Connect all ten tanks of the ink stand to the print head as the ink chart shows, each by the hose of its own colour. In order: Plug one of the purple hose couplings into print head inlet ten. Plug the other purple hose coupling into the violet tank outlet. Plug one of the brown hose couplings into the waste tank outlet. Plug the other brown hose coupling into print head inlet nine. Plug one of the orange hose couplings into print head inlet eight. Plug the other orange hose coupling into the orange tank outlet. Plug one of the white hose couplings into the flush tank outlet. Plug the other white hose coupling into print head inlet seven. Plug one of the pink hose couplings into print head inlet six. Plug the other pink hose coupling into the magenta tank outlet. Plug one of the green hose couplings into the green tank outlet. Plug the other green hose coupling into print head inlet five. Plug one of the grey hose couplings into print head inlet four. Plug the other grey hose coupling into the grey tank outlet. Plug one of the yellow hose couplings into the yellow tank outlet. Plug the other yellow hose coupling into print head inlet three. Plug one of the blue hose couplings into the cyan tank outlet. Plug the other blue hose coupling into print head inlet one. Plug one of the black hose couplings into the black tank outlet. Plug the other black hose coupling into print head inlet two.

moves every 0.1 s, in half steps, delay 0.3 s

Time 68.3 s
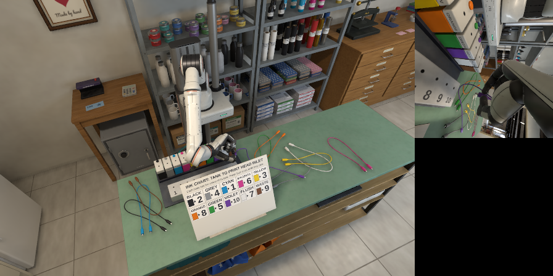C547 R521740443579561499501500600000t523552655i526579658m509565588r485562578l468560571e473637495

Rm500500501
hold
hold
R499514502502502497500
R499528502504502493500
R497542501505502492500t503514492i503486492l501500501
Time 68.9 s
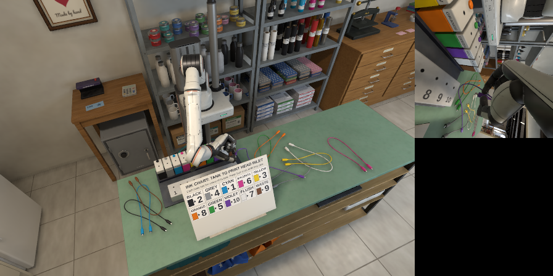C547 R522740443579561499501500600000t523552655i526579658m509565588r486561579l468559571e474637495

R497546501505502489500t503513493i503487493
R499548502505502489500t503514492i503486492
R499544502503502492500t502514493i502487493
R499534502502502497500t503516492i502485491
R498524503501502498500t503518491i503483490
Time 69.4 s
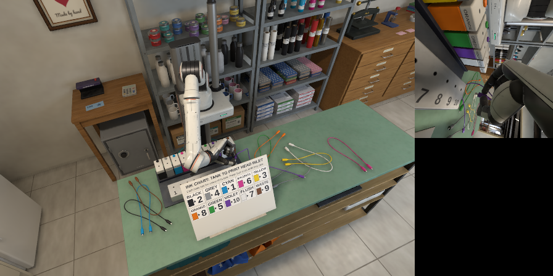C547 R522748443583556501502496600000t523552655i526579658m509565588r486561579l468559572e472644489

R499516502t504520489i504481488
R499512502t503516492i502484491l500500499
R500506500t502513493i499487492
R499506502i502487493l501500500
R496504502t503514493i503486492
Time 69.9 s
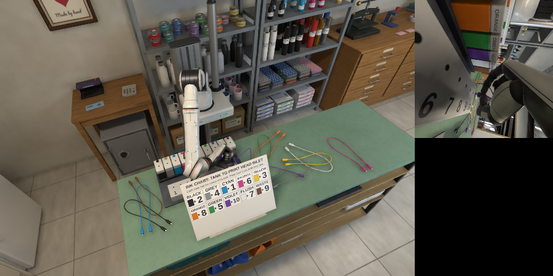C547 R522757443585553501503493600000t523553655i529579658m509565588r486561579l468559572e471650485

R492504502t504516491i504484490
R490504501t504519490i504481489
R488504500t505521489i503479487
R486502500t505523487i501477485
R485500502t506522488
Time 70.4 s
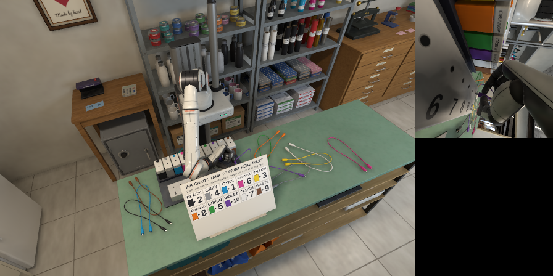C547 R521758443585553501503493600000t522553655i527579658m509565588r486561579l469559572e471651484

R489502503t506523487
R494504501t507525486i506475483
hold
hold
hold
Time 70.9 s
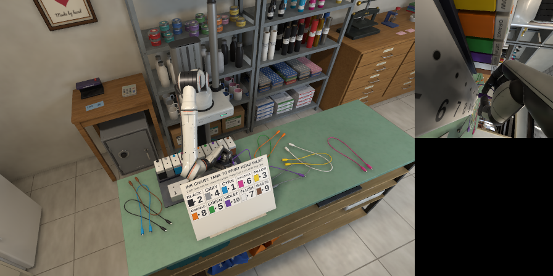C547 R519759443585552501503493600000t521553655i526580659m509565588r486561579l469559572e469651484

hold
hold
hold
hold
hold
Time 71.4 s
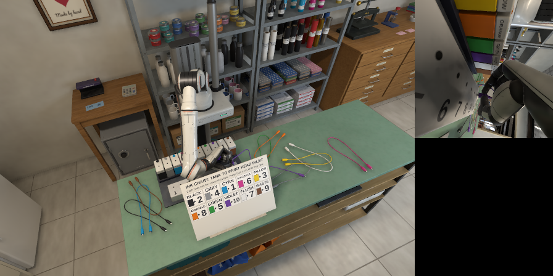C547 R519759442585552501503493600000t521554655i525580659m509565588r486561579l469559572e470652484

R499504502
R499508502
R497510501
R497510501
R499512502
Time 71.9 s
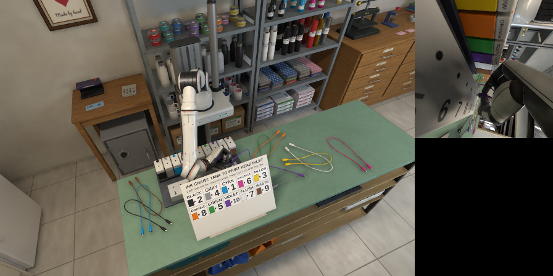C547 R519759442585552501503493600000t521554655i525580659m509565588r486561579l469559572e470652484

R499514502
R499516502
R500512500
hold
hold
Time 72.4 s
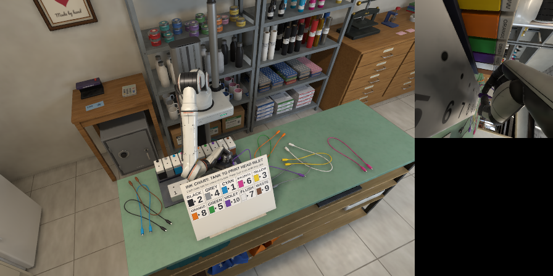C547 R519761443585553501503493600000t521554654i525580659m509565588r486561579l469559572e470653483

R499506502t504512494i503486492
R499500502t500501500i500499500
R497496501t500499500i500501500
R494492501t500498500i500502500
R490482501t500497500i500502500
R485470502t500497500i500503500
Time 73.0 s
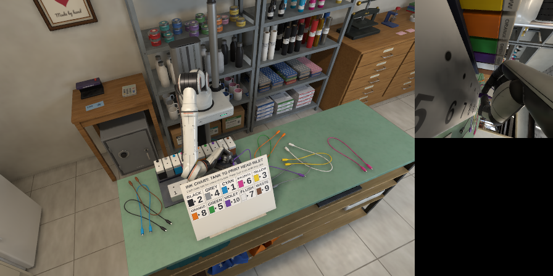C547 R519761442585553501503493600000t521554655i525580659m509565588r486561579l469559572e470653483

R482456503t501492500i499508498m500498506r500498505l501498505
R483444504t502487500i499511498m500499508l500498504
R486424503t503489501i499509498m500499508r500497510l501497508
R489408503t502494500m500500509r500499506l501499505
R492398502i500501499m500499508r500500505
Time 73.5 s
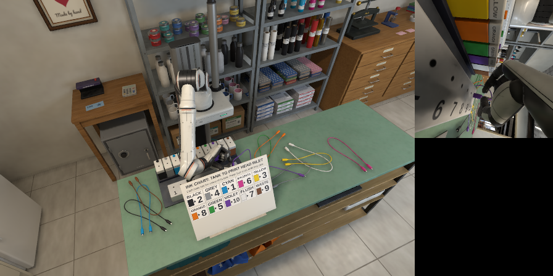C547 R516755442585553500503494600004t521550655i525585659m509564589r486561580l469559573e468649485

R493398503m500499507r500500503l501500502
R496412502r500500503l500500502
R499436502m500500502l500500502
R502466501r500499502l500500503
R502488501
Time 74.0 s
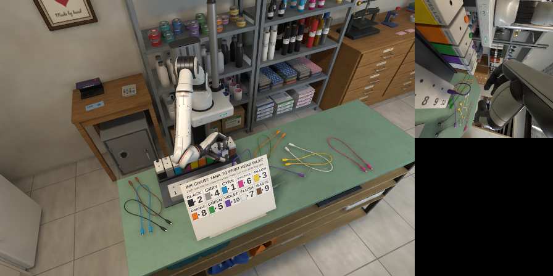C547 R513731442585553500504494600018t524539655i524594657m509562603r486559590l469556580e468637495

Rr500499502
hold
hold
hold
R517482503497498501500
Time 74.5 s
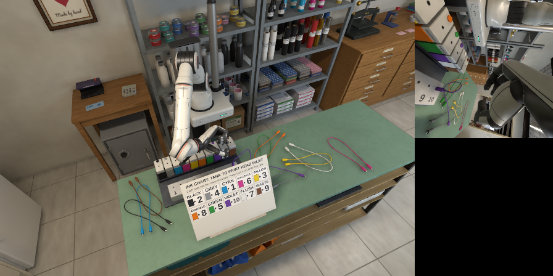C547 R513722442585553501503494600017t524539655i524594656m509562605r486557593l469556584e468634498

R537466502493494503500
R552458500480482509500
R560460498469470516500l501499500
R567466499465464518500
R566474501465464518500
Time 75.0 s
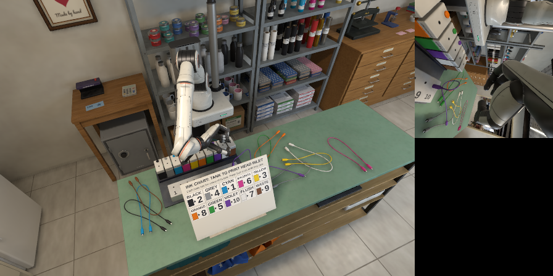C547 R516719442584554501501496600017t524539655i524594656m509562605r486557594l469556584e470633500

R564480500465464518500
R564484500463464517500
R564488500464464515500
R564490500464464515500
R564492500466464517500
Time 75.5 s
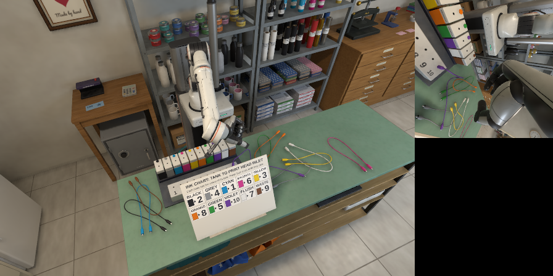C547 R533712442573568508468524592017t524539655i524594656m509562605r486557594l470555584e483628506

R563492501463464517500
R563494501464464515500
R563494504463464514500
R563496501464464513500
R562496503464464513500
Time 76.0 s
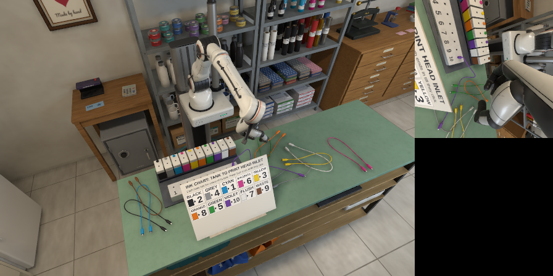C547 R550711441559580507435542563017t524539655i524594656m509562605r486557594l470555584e494625513

R563496501464462513500
R563496504465462511500
R562498503465462511500
R562500503465462511500
R564502503468460510500
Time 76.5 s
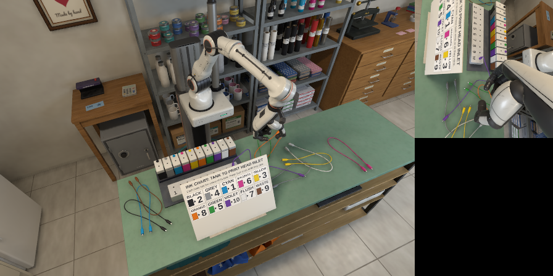C547 R567711441547588498414546520017t524539655i524594656m509562605r486557594l470555584e503624522

R567506502468460510500
R567516502468458510500
R566528504470458510500
R557548503474458512500
R547568501474456515500
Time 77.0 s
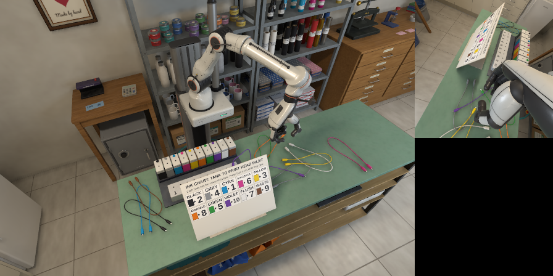C547 R585712441540591487411536472017t524539655i524594656m509562605r486557594l470555584e510623529

R529590499478454517500
R512606500483456520500
R503616499488458519500
R504620498492464516500
R503612495495476511500
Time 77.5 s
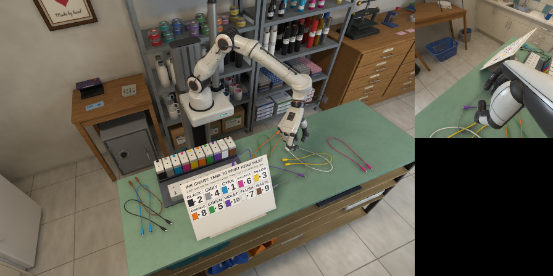C547 R600727440534592481428513431017t524539655i524594656m509562605r486557594l470555584e517627531

R504600493499488506500
R504580493499496502500
R501558494
R498532496
hold
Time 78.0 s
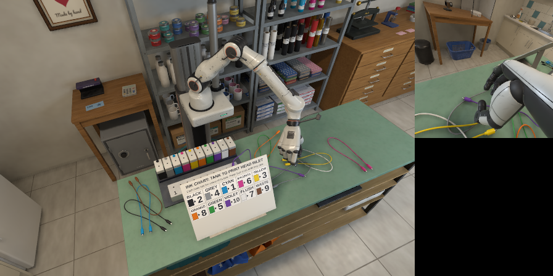C547 R603757440526595485450500413017t524539655i524594656m509562605r486557594l470555584e527636526

hold
hold
hold
hold
R496498500
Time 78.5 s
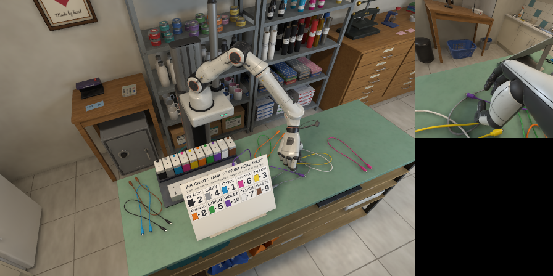C547 R604765439527595484450500413017t524539655i524594656m509562605r486557594l470555584e530640523

R494498499
hold
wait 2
R508512491500498500500
R520528479500496500500t501505498i501495498m500500499r500500498l500501499
R524540473500496500500t501502500i500498500m500500501r500500499l500501500
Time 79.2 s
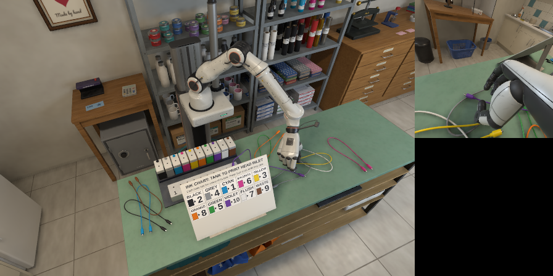C547 R603765438527595484450500413017t524539655i524594656m509562605r486557594l470555584e530640523

R522542476501496498500t500504499i500497499m500500499
R515540483t501509497i501492497m500500496r500501497l501500498
R508534491498498499500t500499500i500499500m500500501r500500501l501499501
R502524497t501503499i501495499m500500499r500500499l500500499
R497514501t499495503i499504503m500500503r500500502l500500502
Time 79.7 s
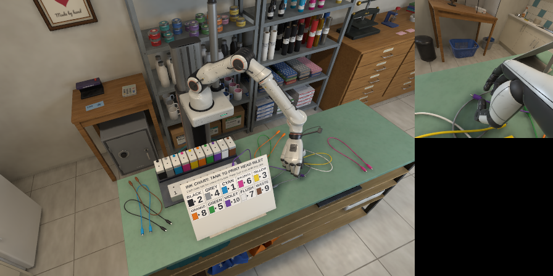C547 R608773433527595486453500412013t524542654i525591656m509562605r486557593l470556584e534648519

R497504501t500498502r500500501
hold
Ri500501500
hold
hold
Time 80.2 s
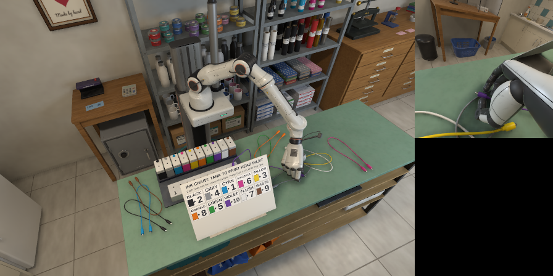C547 R609779432527595486453500411011t524544654i525590656m509562605r486557593l470556584e537653517

hold
R499496502
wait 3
R497500501t500506500i500495500
R497502501
R497502501
Rt500503500i501495500
R498500503i501495500
Rt500502500i501495500
